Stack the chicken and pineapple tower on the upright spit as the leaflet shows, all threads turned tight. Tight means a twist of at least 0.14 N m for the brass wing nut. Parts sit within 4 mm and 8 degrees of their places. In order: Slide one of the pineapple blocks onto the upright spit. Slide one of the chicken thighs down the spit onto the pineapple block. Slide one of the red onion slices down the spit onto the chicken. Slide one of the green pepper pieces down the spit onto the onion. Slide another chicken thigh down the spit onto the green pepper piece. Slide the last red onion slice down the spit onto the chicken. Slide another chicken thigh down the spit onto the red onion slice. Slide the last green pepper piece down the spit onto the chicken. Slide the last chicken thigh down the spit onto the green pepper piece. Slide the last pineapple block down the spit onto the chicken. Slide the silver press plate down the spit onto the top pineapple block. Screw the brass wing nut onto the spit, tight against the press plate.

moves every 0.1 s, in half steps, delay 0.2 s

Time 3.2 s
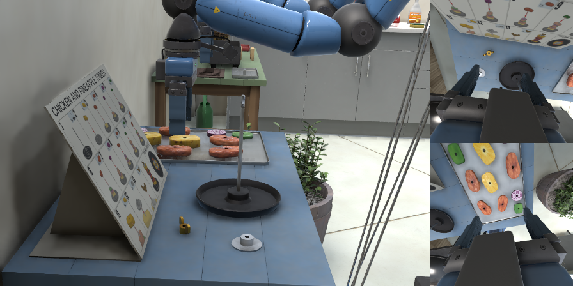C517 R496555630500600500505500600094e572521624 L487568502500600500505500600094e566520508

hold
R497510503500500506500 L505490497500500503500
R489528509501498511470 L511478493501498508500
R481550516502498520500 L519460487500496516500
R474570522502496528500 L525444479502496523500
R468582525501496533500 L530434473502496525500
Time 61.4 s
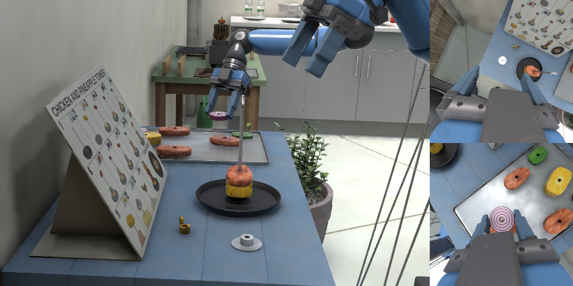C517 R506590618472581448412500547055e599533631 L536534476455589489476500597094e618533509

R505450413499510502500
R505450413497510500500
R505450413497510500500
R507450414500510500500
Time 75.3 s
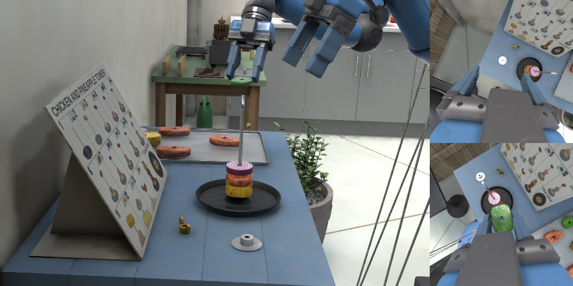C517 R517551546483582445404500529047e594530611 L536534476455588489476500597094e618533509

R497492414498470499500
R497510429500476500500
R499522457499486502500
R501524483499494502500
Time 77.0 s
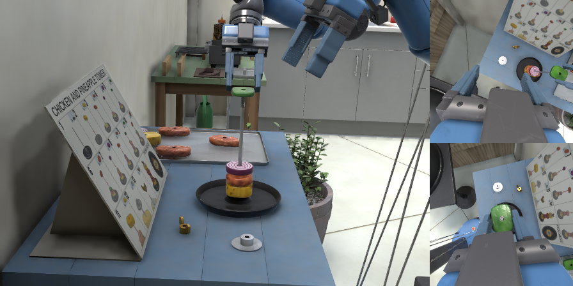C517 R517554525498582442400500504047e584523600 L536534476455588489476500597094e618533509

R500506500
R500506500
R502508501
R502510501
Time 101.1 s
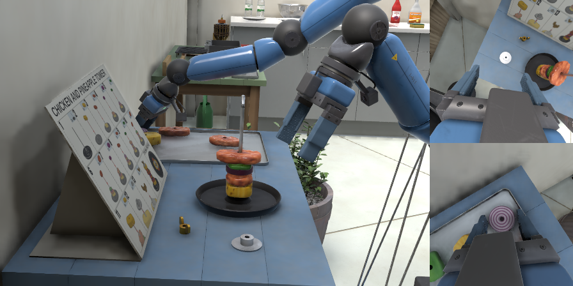C517 R446612646446581522536500593061e553538629 L537569476455588489476500597094e618568509

R500500500500500500495
hold
hold
R504486493500500500508
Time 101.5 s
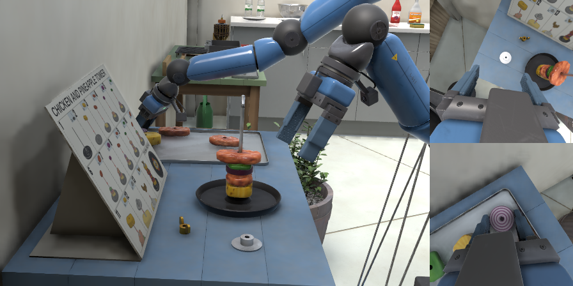C517 R446612646446581522536500593054e553538629 L537569476455588489476500597094e618568509

R507468482500498500500 L500500500
R517456464500494500500
R527450447500492500500
R534448435500492500500
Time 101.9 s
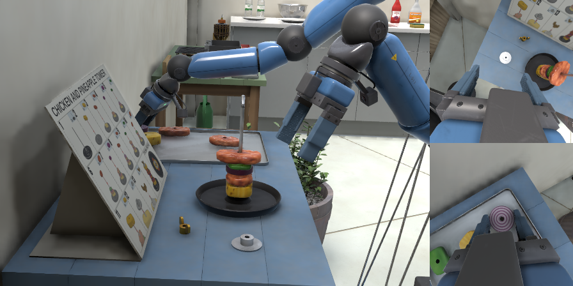C517 R448607642445581520535500594055e558544627 L536569476455589489476500597094e618568509

R535452433500492500500
R530462442500492500500
R522472456500494500500
R512484476
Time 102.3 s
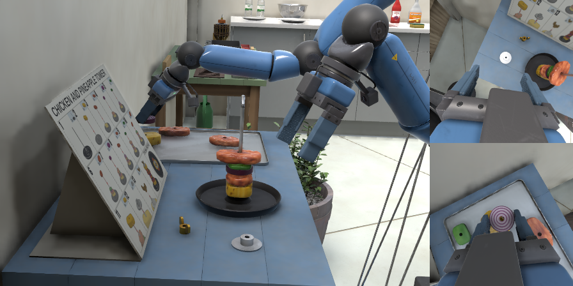C517 R455597628444581517529500596055e568552622 L537569475455588489476500597094e618568509

R504494493
hold
hold
R512486479500496500500
R525472455500494500500
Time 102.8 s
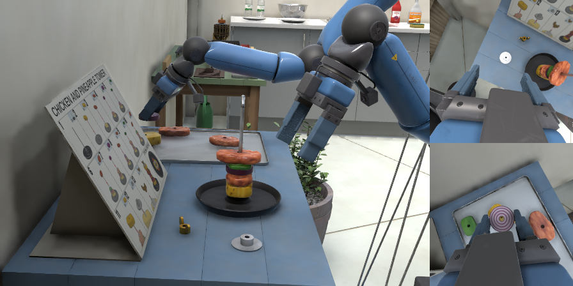C517 R457595625444581516528500596055e569553621 L536569476455588489476500597094e618568509

R536462436500494500500
R542454423500492500500
R547452416500490500500
R547450416500490500500
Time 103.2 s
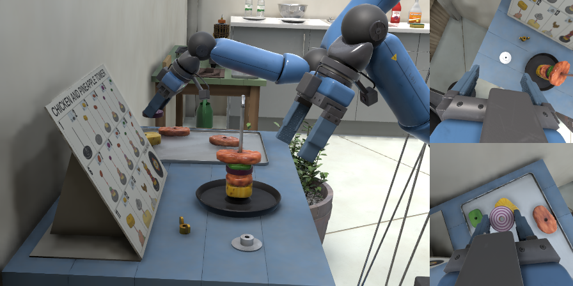C517 R462588615443581514523500597055e574556617 L536569476455589489476500597094e618568509

R547450416498490499500
R548452415500490497500
R549454413501490498500
R549452413500490500500
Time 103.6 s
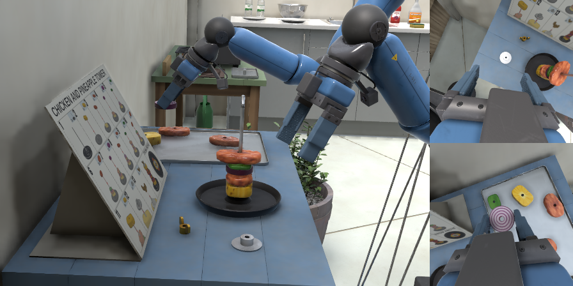C517 R473577596442581509516500599055e579558611 L536569476455589489476500597094e618568509

R549452413500490500500
R549452413500488500500
R549454413500488500500
R551454415500490500500
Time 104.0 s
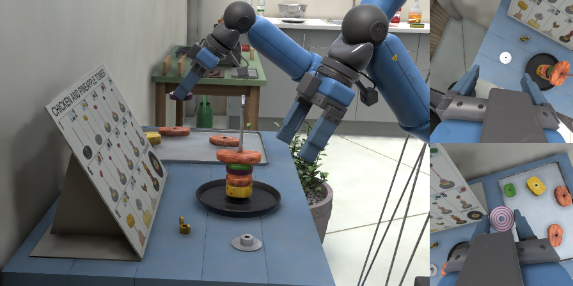C517 R484567577442581505508500600055e581558604 L536569476455589489476500597094e618568509

R551456415500490500500
R552456413498490499500
R553460412498490499500
R553460412500488500500
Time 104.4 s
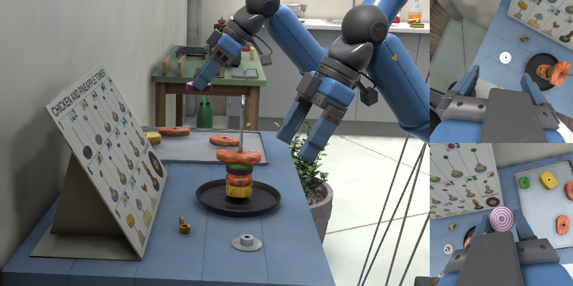C517 R495557558442581500500500600055e583556595 L536569476455589489476500597094e618568509

R555466413500488500500
R555472413500488500500
R553490419500490500500
R546506429499490502500
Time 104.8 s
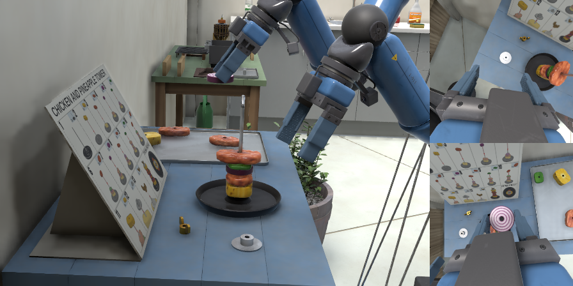C517 R507549539442581495491500600055e585552584 L536569476455589489476500597094e618568509

R530520455
R514528480
R504520495
hold
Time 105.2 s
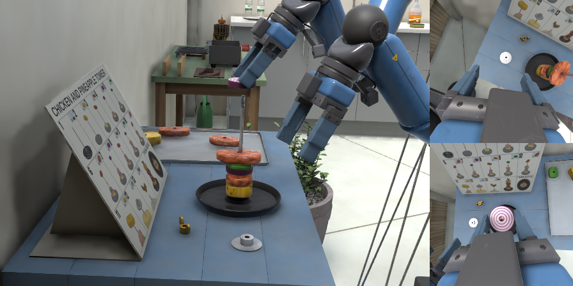C517 R516551526442581492486500599055e590552581 L537569475455588489476500597094e618568509

hold
hold
hold
hold
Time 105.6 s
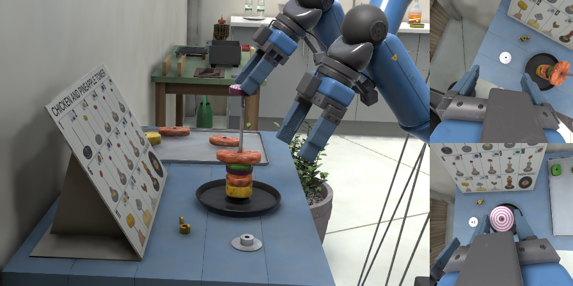C517 R516553526442581492486500599055e590553582 L536569476455588489476500597094e618568509

hold
R499500502
R497504500500498500500
R497508500
R500508500
R502506501
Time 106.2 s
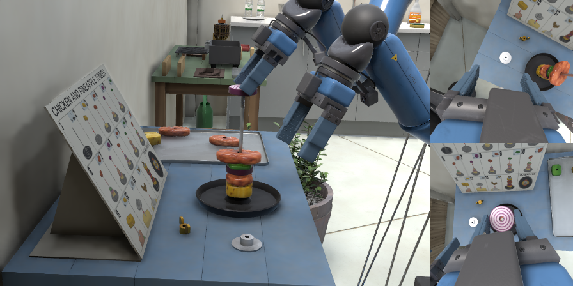C517 R516554526442581491485500599055e590553582 L536569476455588489476500597094e618568509

R502506501
R500506500
hold
hold
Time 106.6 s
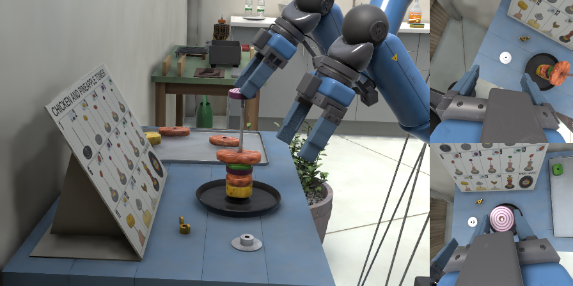C517 R516555526442581491485500599055e590554583 L536569476455588489476500597094e618568509

hold
R500514500
R500532500
R500550500
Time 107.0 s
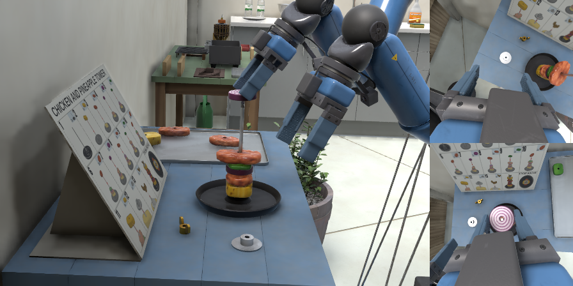C517 R516557526442581491485500599055e591554583 L536569476455588489476500597094e618568509

R500560500
R499570502
R500574500
R500568500
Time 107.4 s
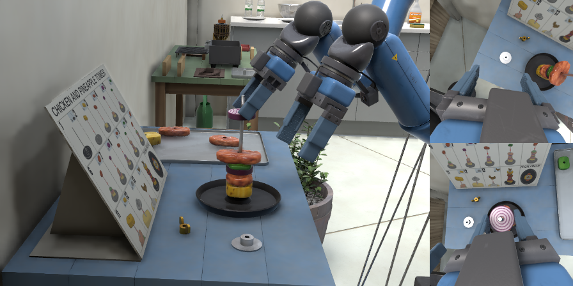C517 R516570526442581491485500599055e594558587 L537569476455588489476500597094e618568509

R502558501
R502542501
R500528500
R500514500
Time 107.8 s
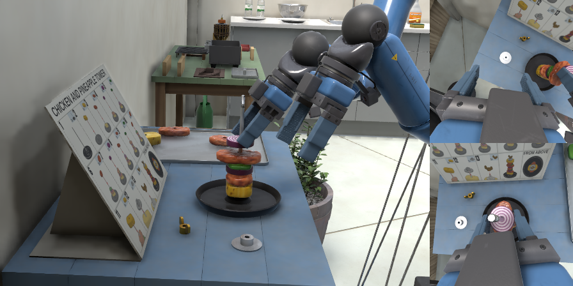C517 R516583526442581491485500599055e597560591 L536569476455589489476500597094e618568509

R500504500500500500517
hold
hold
hold
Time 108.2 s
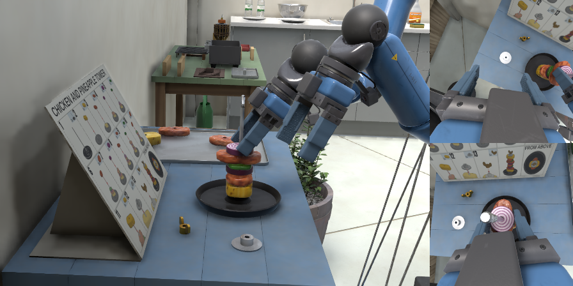C517 R516585526442581491485500599059e597560591 L536569476455588489476500597094e618568509

hold
hold
R512484502
R525468505
R532456514500502500500
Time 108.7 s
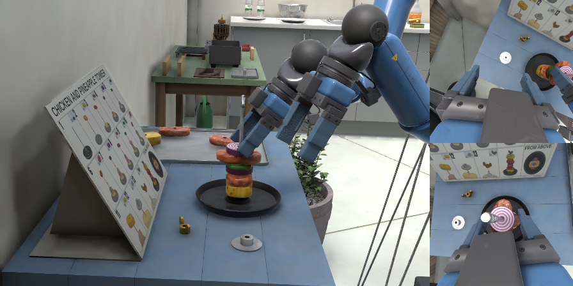C517 R516584526442581491485500599072e597560591 L536569476455588489476500597094e618568509

R534452531
R525464560501506498500
R511482590501510498495
R499500604500512500500
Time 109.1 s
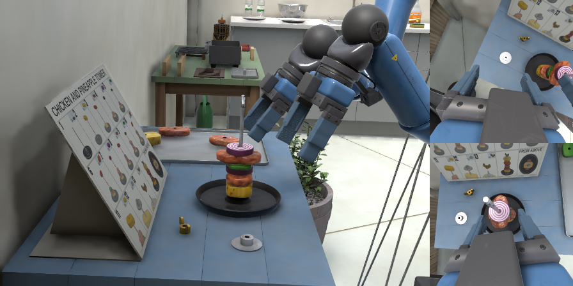C517 R523575531442581492486500599072e600563595 L537569475455588489476500597094e618568509

R492510606500512500500
R488514605500514500500
R486518603500514500500
R485522602502514501500
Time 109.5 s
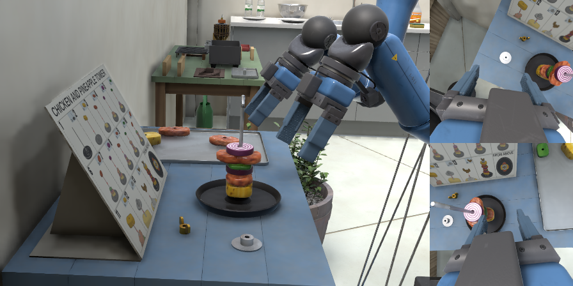C517 R522575553442581497495500600067e605567607 L536569476455589489476500597094e618568509

R483522601502514501500
R482524600502514501500
R480526601500514503500
R482528600500514503500
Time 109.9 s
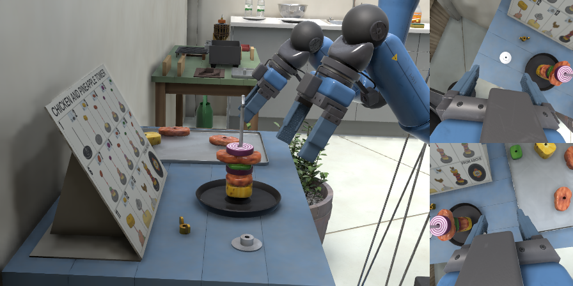C517 R518580576441581503505500600067e611570616 L537569476455588489476500597094e618568509

R482528600502514504500
R482528600502514504500
R483530598502516504500
R480532598502516504500
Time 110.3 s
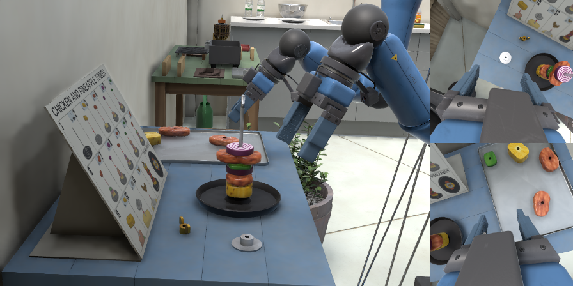C517 R514586598440580509516500599067e617571622 L536569476455588489476500597094e618568509

R481536597502516504500
R483536588502514504500
R487534575502512504500
R490528552502508501500
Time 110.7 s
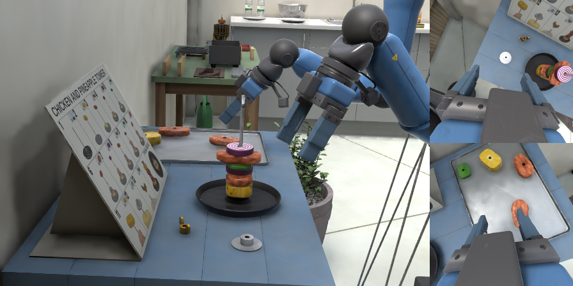C517 R510594619440578517527500596067e621571625 L536569476455588489476500597094e618568509

R495524527502506501500
R497514510
R500504503
hold
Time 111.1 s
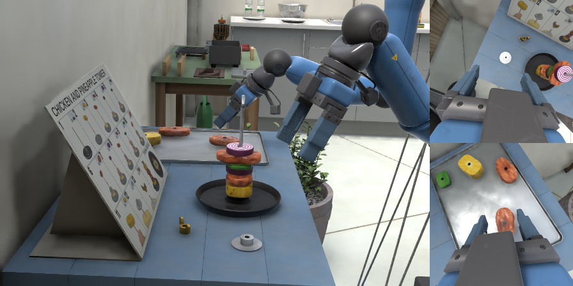C517 R508600629440577521533500595067e621571625 L536569476455588489476500597094e618568509

hold
hold
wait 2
R500516500
R501532498500502500500
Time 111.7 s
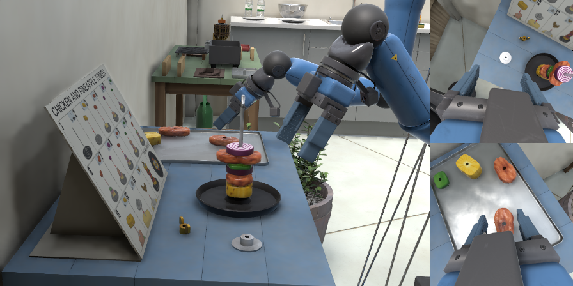C517 R508600629439577521533500595067e621571625 L536569476455588489476500597094e618568509

R503540500
R502542501
R500538500
R501530498
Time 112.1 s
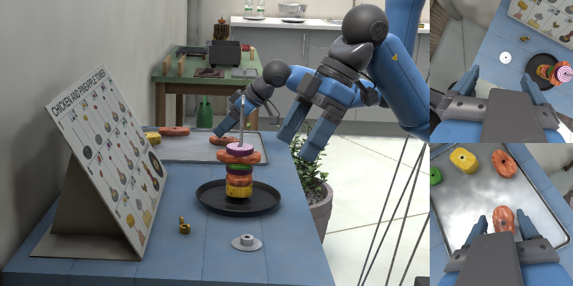C517 R508608629440577522534500594067e623571625 L536569476455588489476500597094e618568509

R501518498
hold
hold
R500498500500500500487
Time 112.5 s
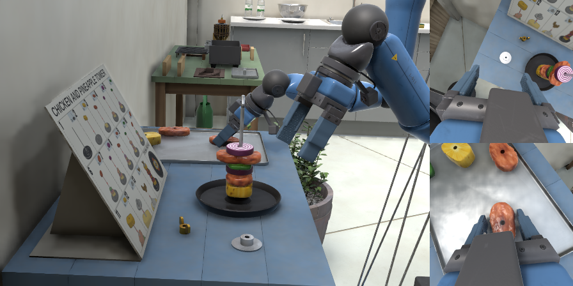C517 R508612629440577522534500594067e623571625 L536569476455588489476500597094e618568509

hold
hold
hold
hold
hold
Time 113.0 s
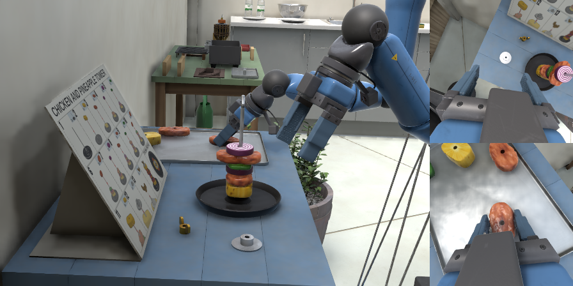C517 R508612629440577522534500594056e623571625 L536569476455588489476500597094e618568509

R500478497500494500500
R501456490500484500497
R501440477500476500500
R500432466500470500500
R498438462500472500500
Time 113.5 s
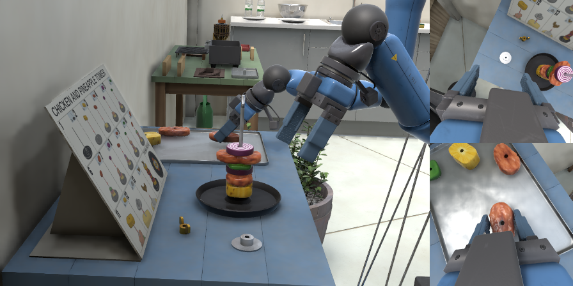C517 R508606627438577517526500597056e623571625 L536569476455589489476500597094e618568509

R499454467500478500500
R500474479500486500500
hold
hold
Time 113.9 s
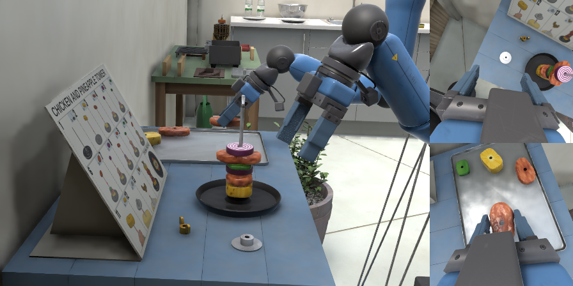C517 R508594620436577505507500600055e622571625 L536569476455588489476500597094e618568509

hold
hold
R500484484500492500500
R500466466500482500500
R500452450499472502500
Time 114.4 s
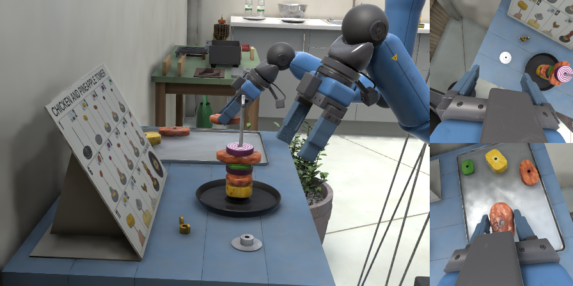C517 R508594619436577504506500600055e622571625 L536569476455588489476500597094e618568509

R502446439499468502500
R503444432500464500500
R501444428500464500500
R502444426500464500500
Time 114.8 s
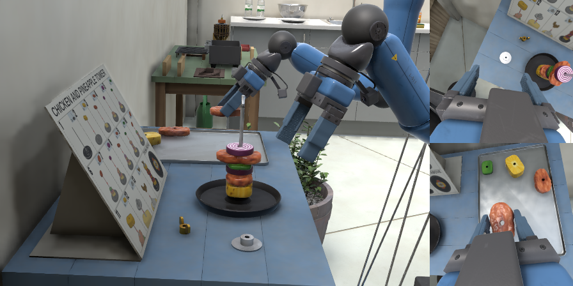C517 R508583607436576490484500599055e617571624 L536569476455588489476500597094e618568509

R505446423500462500500
R505450423498462499500
R505452423498464499500
R506452421500464500500
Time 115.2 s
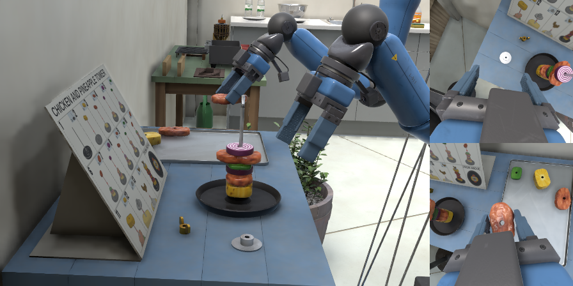C517 R509571591442577473457500590055e607570621 L536569476455588489476500597094e618568509

R507454420500462500500
R507456420500462500500
R506458421500464500500
R506460421500464500500
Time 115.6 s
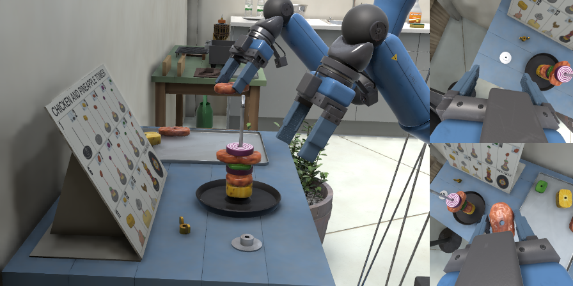C517 R511561573452577457434500575055e596566616 L536569476455588489476500597094e618568509

R507462420498464499500
R510464420498464499500
R510466420500462500500
R510468420500462500500
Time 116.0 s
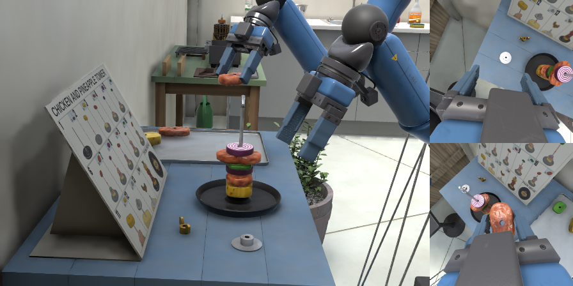C517 R512553556466577446416500554055e585561609 L536569476455588489476500597094e618568509

R510472422500464500500
R510480422499464502500
R510490422499464502500
R510506430500468500500
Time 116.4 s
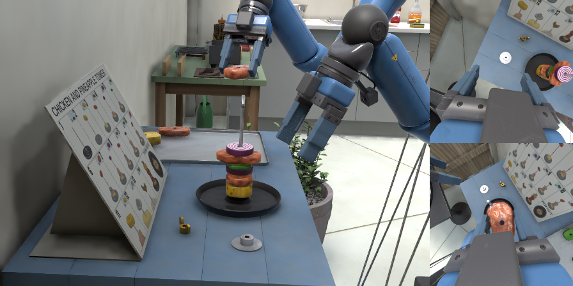C517 R514547538482577439404500528055e577554600 L536569476455588489476500597094e618568509

R509522442498472499500
R507530464498482499500
R503530484500492500500
R501518498
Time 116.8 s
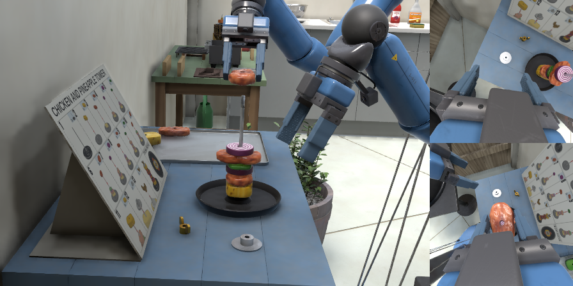C517 R517550524497577436400501505055e574551595 L536569475455589489476500597094e618568509

hold
hold
R500500500
hold
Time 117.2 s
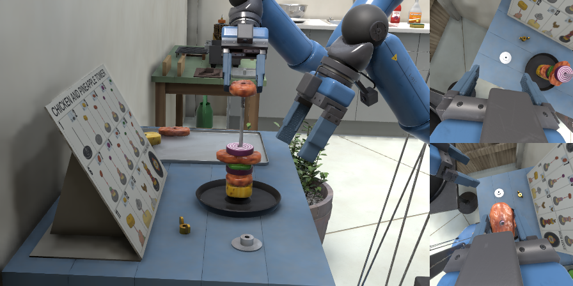C517 R517553523498577436400500503055e575551595 L536569476455588489476500597094e618568509

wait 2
R502500501
R503504500499500502500
R503506500
R502506501
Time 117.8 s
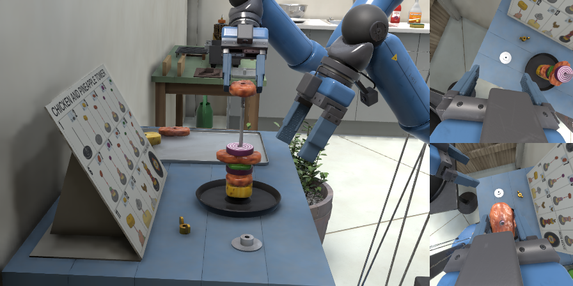C517 R517553523498577436400500503055e575551596 L536569476455588489476500597094e618568509

R502506501
R502506501
R500506500
R500508500
